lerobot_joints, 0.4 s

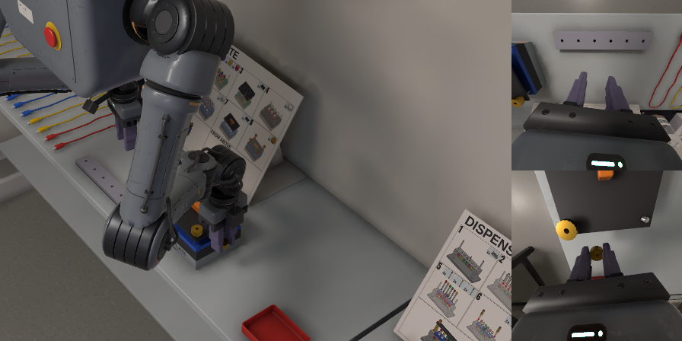R joints -30 11 -31 108 27 -75 90, 196 -140 97, 1 0 -100, 100 9 1, 24. L joints -39 1 -1 118 -1 -79 -8, 202 240 130, 0 -1 -100, 18 98 -1, 36. Torso joints 728. Base. Camera -609 -1149 1381, 51 58 -64, 77 -63 4
{"right_j1.pos": -29.9, "right_j2.pos": 11.3, "right_j3.pos": -30.7, "right_j4.pos": 108.5, "right_j5.pos": 27.3, "right_j6.pos": -75.4, "right_j7.pos": 90.4, "right_grip.pos": 25, "left_j1.pos": -38.6, "left_j2.pos": 0.7, "left_j3.pos": -0.9, "left_j4.pos": 117.9, "left_j5.pos": -1.4, "left_j6.pos": -79.2, "left_j7.pos": -7.6, "left_grip.pos": 39, "t1.pos": 728.4, "forward.pos": 0.0, "left.pos": 0.0, "turn_left.pos": 0.0}

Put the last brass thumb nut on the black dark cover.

{"right_j1.pos": -26.4, "right_j2.pos": 16.9, "right_j3.pos": -35.1, "right_j4.pos": 115.0, "right_j5.pos": 22.1, "right_j6.pos": -83.7, "right_j7.pos": 80.1, "right_grip.pos": 0, "left_j1.pos": -38.7, "left_j2.pos": 0.8, "left_j3.pos": -0.9, "left_j4.pos": 117.9, "left_j5.pos": -1.4, "left_j6.pos": -79.2, "left_j7.pos": -7.5, "left_grip.pos": 38, "t1.pos": 728.3, "forward.pos": 0.1, "left.pos": 0.0, "turn_left.pos": 0.0}
